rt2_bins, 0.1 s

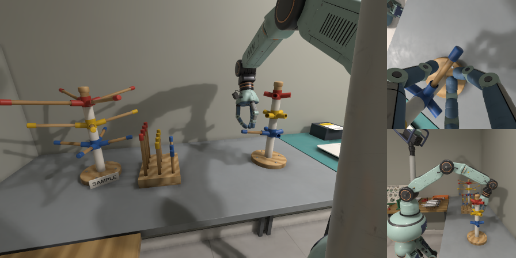R 522 -19 170, -39 5 -92, 92 7 -39, 18, tips 0 -30 147, 9 6 146, -8 5 147. Base. Camera -135 335 401, 93 -16 -33, -18 -98 -2

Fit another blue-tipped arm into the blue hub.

0 133 137 134 138 128 127 225 128 128 128 128 128 128 128 128 128 128 128 128
